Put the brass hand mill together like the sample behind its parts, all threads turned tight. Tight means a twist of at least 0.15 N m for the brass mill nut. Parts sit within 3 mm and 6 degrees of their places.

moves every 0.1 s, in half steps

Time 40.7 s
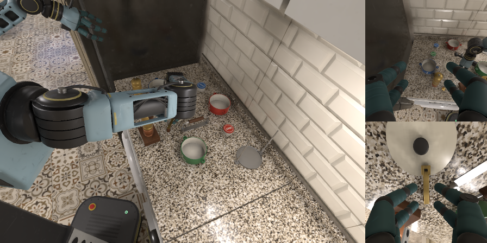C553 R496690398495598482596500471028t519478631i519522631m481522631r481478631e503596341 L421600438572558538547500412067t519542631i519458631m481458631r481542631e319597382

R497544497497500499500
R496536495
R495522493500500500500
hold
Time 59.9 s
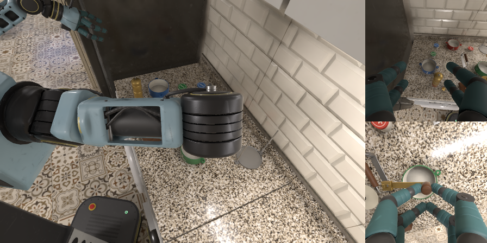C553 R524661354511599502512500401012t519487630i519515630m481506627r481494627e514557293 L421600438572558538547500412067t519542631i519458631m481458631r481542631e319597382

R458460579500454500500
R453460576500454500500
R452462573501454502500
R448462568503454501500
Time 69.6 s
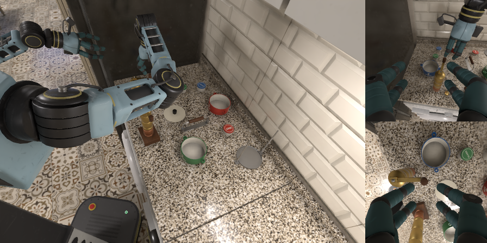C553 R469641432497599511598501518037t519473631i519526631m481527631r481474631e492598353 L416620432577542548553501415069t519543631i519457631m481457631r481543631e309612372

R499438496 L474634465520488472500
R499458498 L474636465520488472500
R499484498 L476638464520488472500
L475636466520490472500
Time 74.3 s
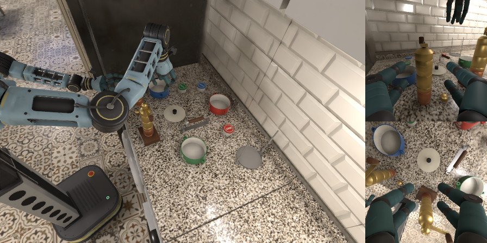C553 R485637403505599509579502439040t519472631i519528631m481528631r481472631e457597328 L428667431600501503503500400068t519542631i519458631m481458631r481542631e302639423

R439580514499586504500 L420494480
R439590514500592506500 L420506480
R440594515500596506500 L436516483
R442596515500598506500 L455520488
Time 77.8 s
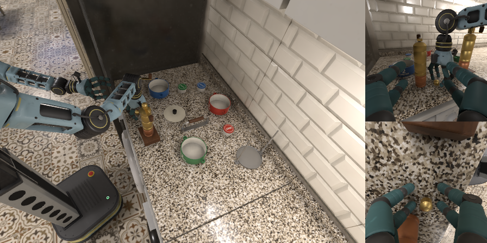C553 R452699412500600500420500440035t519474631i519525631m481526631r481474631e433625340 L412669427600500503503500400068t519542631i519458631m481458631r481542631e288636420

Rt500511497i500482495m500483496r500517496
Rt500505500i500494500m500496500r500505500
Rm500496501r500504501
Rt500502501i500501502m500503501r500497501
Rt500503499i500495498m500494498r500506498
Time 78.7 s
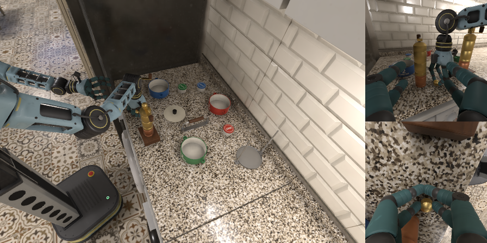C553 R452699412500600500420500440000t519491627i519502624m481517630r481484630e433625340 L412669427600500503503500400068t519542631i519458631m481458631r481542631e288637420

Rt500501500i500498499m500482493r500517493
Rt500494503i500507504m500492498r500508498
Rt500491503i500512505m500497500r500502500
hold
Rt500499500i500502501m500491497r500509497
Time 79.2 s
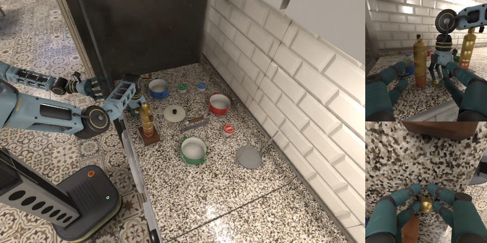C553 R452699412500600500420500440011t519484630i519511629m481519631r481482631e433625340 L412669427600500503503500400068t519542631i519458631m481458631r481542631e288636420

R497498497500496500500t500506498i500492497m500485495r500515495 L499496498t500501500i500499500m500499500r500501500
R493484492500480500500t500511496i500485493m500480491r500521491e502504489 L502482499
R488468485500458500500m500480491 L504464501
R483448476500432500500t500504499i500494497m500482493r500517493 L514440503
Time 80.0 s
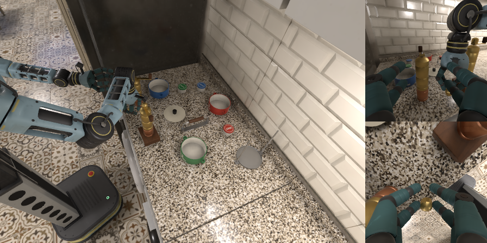C553 R447685406500600501475501403015t519483631i519515631m481519632r481481632e440623330 L421658430600500503503500400069t519543631i519457631m481457631r481543631e293637423

R470422481498396501500m500497499r500503499 L563558522
R469420486498394501500r500501499e528470490 L539566514
R469418490498394501500 L520554508
R468420494498394501500m500501500 L507530502500500500500
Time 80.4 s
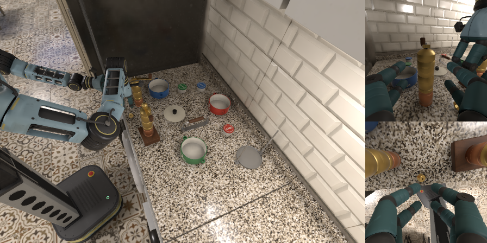C553 R442671404500600501538501408017t519483631i519516631m481516631r481484631e446618327 L430668433600500502502500400069t519543631i519457631m481457631r481543631e305638426

R468420501498394501500m500501500
R472420512500394500500
R476420521500396500500
R481426535498396501500
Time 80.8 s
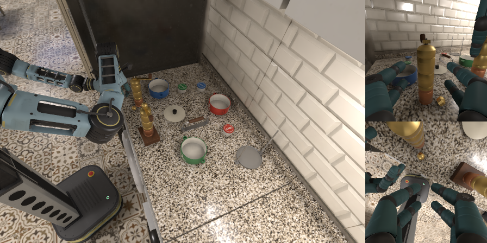C553 R437657405500600501586500450017t519483631i519516631m481517631r481483631e450611330 L431670433600500502502500400069t519543631i519457631m481457631r481543631e306638426

R487432547498396501500e505462560 L497500499
R496442559498396501500
R505454568500396500500
R514466574500394500500
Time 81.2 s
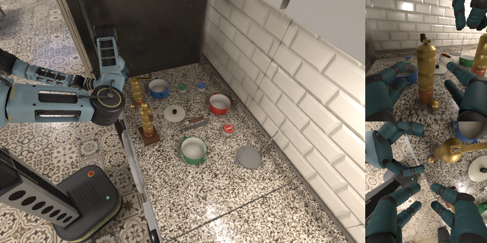C553 R436647415500600499599500511017t519483631i519516631m481517631r481483631e450603341 L431670433600500502502500400069t519543631i519457631m481457631r481543631e306639426

R521478575500394500500
R525488576502396499500
R528494573502400499500
R528498564502412499500
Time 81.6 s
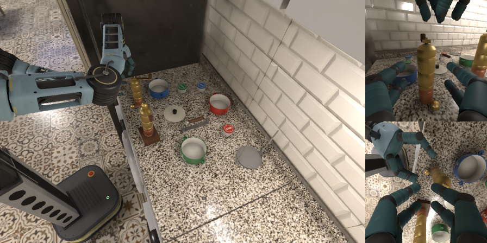C553 R440644429499600499573501568017t519483631i519516631m481517631r481483631e447596353 L431670433600500502502500400069t519543631i519457631m481457631r481543631e306639426

R524502549502428499500
R515502529502454499500
hold
R502500499
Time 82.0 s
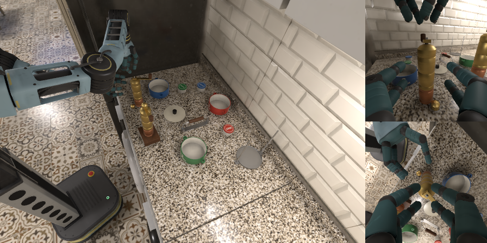C553 R443644436500600499547501588017t519483631i519516631m481517631r481483631e443592360 L430670433600500502502500400069t519543631i519457631m481457631r481543631e306639426

hold
hold
hold
hold
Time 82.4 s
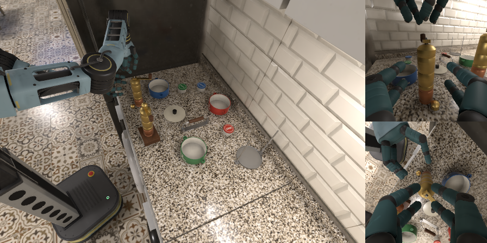C553 R443644436500600499546501589017t519483631i519516631m481517631r481483631e443592359 L430670433600500502502500400069t519543631i519457631m481457631r481543631e306639426

R500494487500518500500t500488500i500512500m500512500r500488500 L483498500
R500490477498536501500t500476500i500524500m500524500r500476500 L462498501
R497488463499556503500t500466500i500534500m500534500r500466500e516516473 L434498507
R494490453497568503500i500528500m500528500r500472500 L416500513
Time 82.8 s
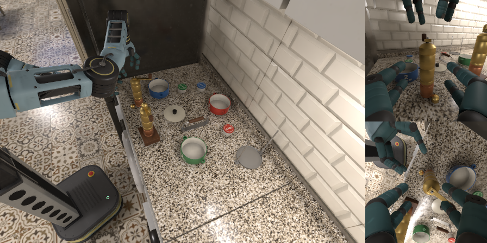C553 R443643432499600499566502575068t519456632i519540632m481541632r481459632e445593357 L423670434600500502502500400069t519543631i519457631m481457631r481543631e300638426

R492498448497574503500i500518499 L402498523
R488508449497576503500 L398498528
R486518454498576505500 L399498532
R483526459498578505500 L405500532
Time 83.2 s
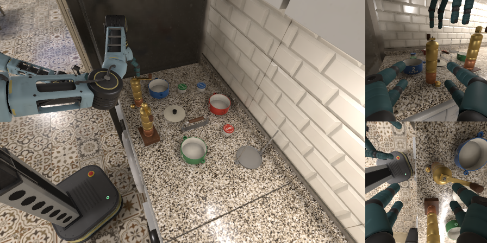C553 R441645424496600499592504538089t519447631i519552631m481553631r481447631e449598349 L405670439600501502502500400069t519543631i519457631m481457631r481543631e286632430

R483534464498578505500 L421500529
R481538471499578504500 L441498519
R481542477499576504500e492542473 L465498510
R479544482500576506500
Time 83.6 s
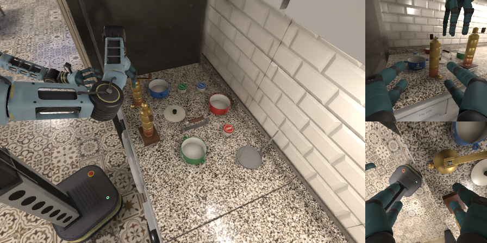C553 R438652419493600501599507491089t519447631i519553631m481553631r481447631e449604343 L395670443600500502502500400069t519543631i519457631m481457631r481543631e278626432

R480546486502578506500
R480546490502578506500
R481546494501578504500
R480546499501576504500
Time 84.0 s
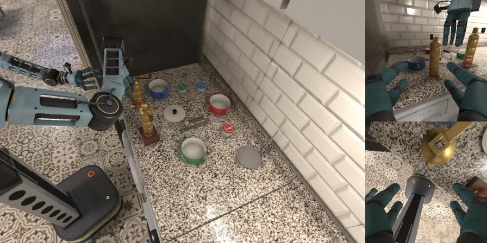C553 R435660418491599505584510446089t519447631i519553631m481553631r481447631e447611339 L395670443600500502502500400069t519543631i519457631m481457631r481543631e278626432

R481548500503576503500
R480548503505576502500
R480546503505578502500
R481546505505578502500e469538492
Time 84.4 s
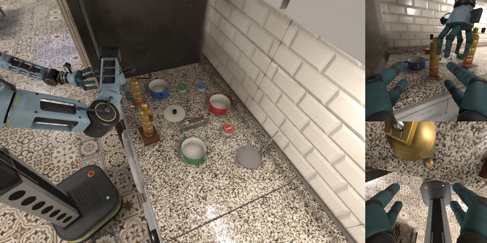C553 R431669419494599511550513414089t519447631i519553631m481553631r481447631e444617337 L395670443600500502502500400069t519543631i519457631m481457631r481543631e278626432

R483546506505578502500
R482546509504576501500
R482546509504576501500
R483546511504576501500
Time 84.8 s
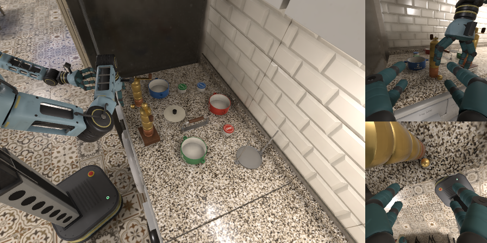C553 R428677421499599515505515401089t519447631i519553631m481553631r481447631e438623336 L395670443600500502502500400069t519543631i519457631m481457631r481543631e278626432

R483546511506578500500
R481546511506578498500
R481546513506576498500e471516519
R482544515504576499500e484502527
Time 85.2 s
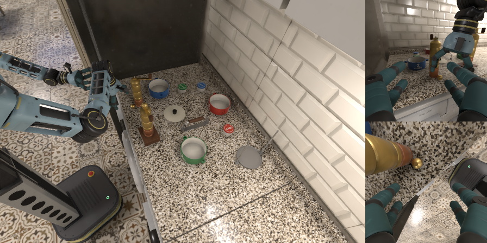C553 R425686423507598516459518410089t519447631i519553631m481553631r481447631e431627338 L395670443600500502502500400069t519543631i519457631m481457631r481543631e278626432

R484542514504572499500e493490532
R486538514503566497500e493488534
R490526508503544497500e494490525
hold
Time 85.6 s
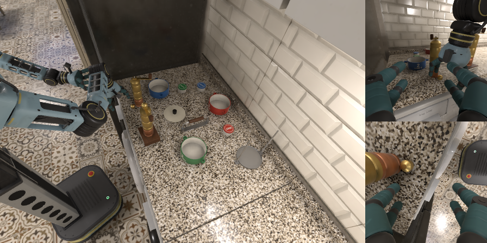C553 R423692426515598514431520431089t519447631i519553631m481553631r481447631e430626344 L395670443600500502502500400069t519543631i519457631m481457631r481543631e278626432

hold
hold
hold
hold
hold
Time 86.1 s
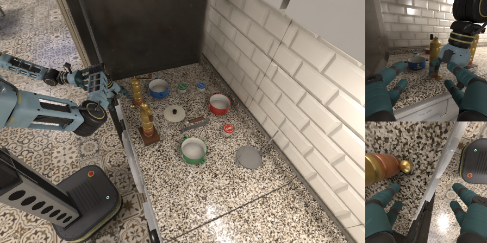C553 R423692426515598514430520431089t519447631i519553631m481553631r481447631e430626344 L395670443600500502502500400069t519543631i519457631m481457631r481543631e278626432

R499510498500502500500e502496506
R499524498e503492509
R499536498e500496511
R501540497502502499500e492502507
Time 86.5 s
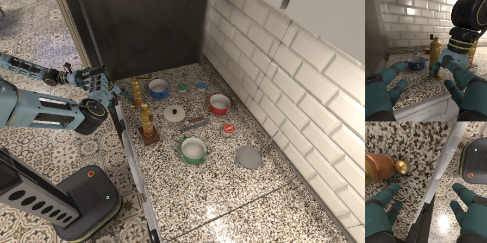C553 R423697426515598514430520432089t519447631i519553631m481553631r481447631e430625345 L395670443600500502502500400069t519543631i519457631m481457631r481543631e278626432

R506538494
R510532488
R517518481
R521508475
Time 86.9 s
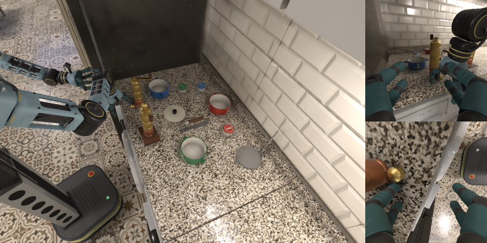C553 R425702424515598514429521432089t519447631i519553631m481553631r481447631e429626344 L395670443600500502502500400069t519543631i519457631m481457631r481543631e278626432

R524502472
R525500470
R525498470
R525498470
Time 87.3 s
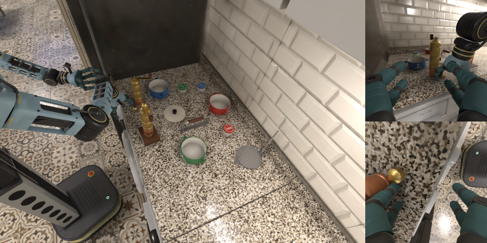C553 R430702419515598515429521432089t519447631i519553631m481553631r481447631e433626339 L395670443600500502502500400069t519543631i519457631m481457631r481543631e278626432

R526500472
R526500472
R526500472
R520496474
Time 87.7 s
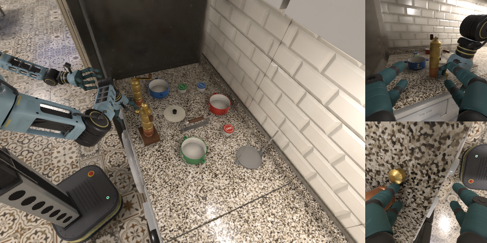C553 R434702415515598515429521432089t519447631i519553631m481553631r481447631e436626335 L395670443600500502502500400069t519543631i519457631m481457631r481543631e278626432

R513490483
R505482492t500505500i500494500m500495500r500505500
R502472495499504503500t500511500i500488500m500489500r500511500
R504468494496506506500t500511500i500488500r500511500
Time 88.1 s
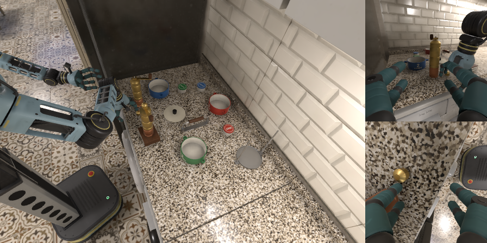C553 R435699413515598514428520433076t519454631i519546631m481547632r481453631e438625332 L395670443600500502502500400069t519543631i519457631m481457631r481543631e278626432

R509466488494508506500t500511500i500488500m500489500r500511500
R514468484494508506500t500511500i500488500m500489500r500511500
R515470482494508506500t500511500i500488500m500489500r500511500
R518472481496508508500t500510500i500490500m500489500r500511500
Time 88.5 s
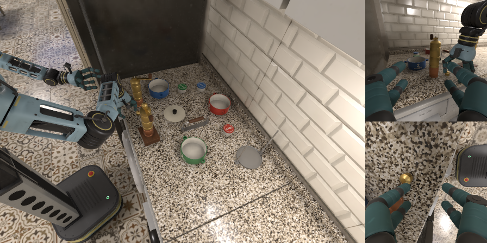C553 R438693411511599510424515436050t519467631i519533631m481535632r481465631e440623331 L395670443600500502502500400069t519543631i519457631m481457631r481543631e278626432

R520474480495510508500t500505500i500495500m500495500r500505500
R525478480494510506500t500503500i500497500m500495500r500505500
R527480482494508506500t500505499i500493499m500493499r500507499
R530484483496508506500t500501500i500499500m500499500r500501500
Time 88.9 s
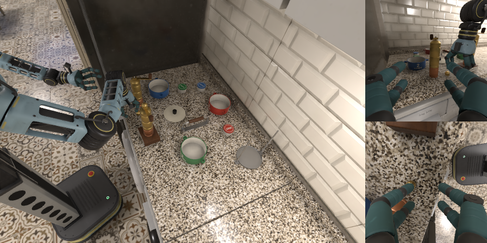C553 R442689408507600506421509440038t519473631i519527631m481528631r481472631e442621329 L395670443600500502502500400069t519543631i519457631m481457631r481543631e278626432

R531488487496508506500m500499500r500501500
R533492492494508506500i500502500
R534494500494508506500t500499500i500501500
R534494511494508506500
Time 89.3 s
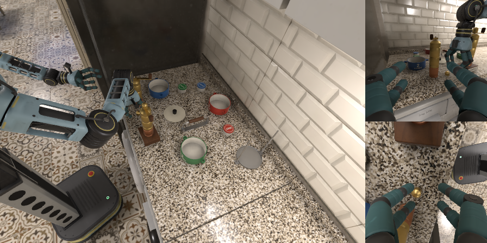C553 R448688407503600502417504444040t519472631i519528631m481529631r481472631e444620330 L395670443600500502502500400069t519543631i519457631m481457631r481543631e278626432

R528496520496510506500
R523500522496508506500
R514500514
hold
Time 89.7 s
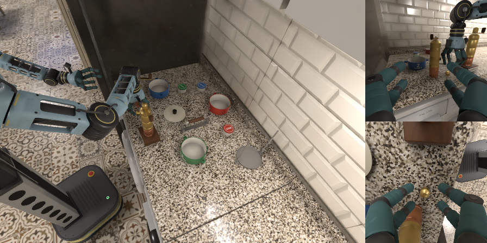C553 R452688410500600500415500447040t519472631i519528631m481529631r481472631e443618335 L395670443600500502502500400069t519543631i519457631m481457631r481543631e278626432

hold
hold
hold
R499512498500508500500
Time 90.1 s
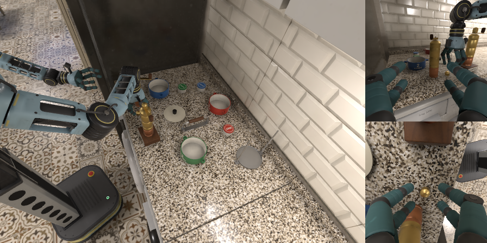C553 R452688410500600500415500448040t519472631i519528631m481529631r481472631e443618336 L395670443600500502502500400069t519543631i519457631m481457631r481543631e278626432

R499528498500516500500
R499540498500522500500
R501546497502522499500
R499544498
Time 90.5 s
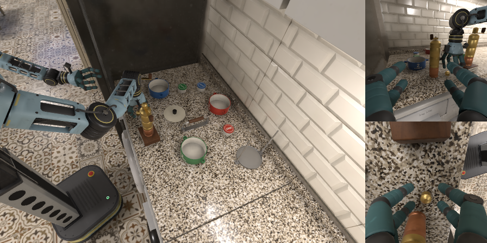C553 R452695410500600500409500458040t519472631i519528631m481529631r481472631e441620337 L395670443600500502502500400069t519543631i519457631m481457631r481543631e278626432

R499538498
R499524498500502500500
hold
hold
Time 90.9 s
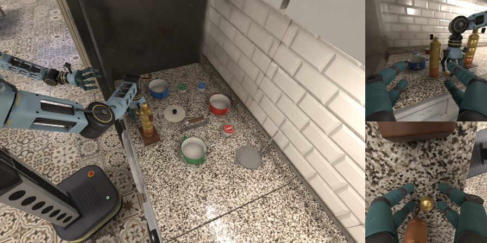C553 R452699410500600500408500460040t519472631i519528631m481529631r481472631e439621339 L395670443600500502502500400069t519543631i519457631m481457631r481543631e278626432

Rt500506500i500494500m500493500r500506500
Rt500504499i500496499m500495499r500504499
Rt500512497i500483496m500482495r500518495
Rt500505500i500496500m500494500r500505500
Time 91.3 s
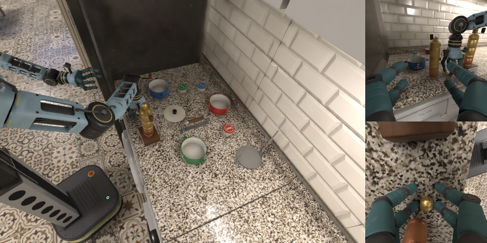C553 R452699410500600500408500460024t519480630i519519629m481519630r481481630e439621339 L395670443600500502502500400069t519543631i519457631m481457631r481543631e278626432

Ri500497501r500503501
Rt500502501i500499502m500504501r500496501
Rt500505498i500492498m500491497r500509497
Rt500516493i500476489m500475489r500525489
Rt500521490i500468482m500465482r500534482
